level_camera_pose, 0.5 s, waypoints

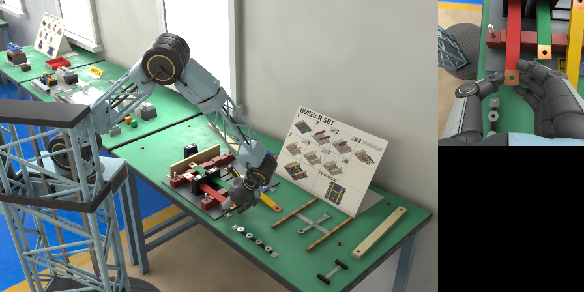R 10 1017 1345, -35 83 43, 76 -1 64, 26, tips 0 -24 175, 30 18 176, 0 25 178, -30 19 177. Base. Camera 1066, -2 49 87, 100 4 0
R503754586465583543576499564026t500500500i500500500m500500500r500500500 B500500500

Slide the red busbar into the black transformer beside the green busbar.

R497755593465583543576499565011t500504499i500501501m500493498r500499500
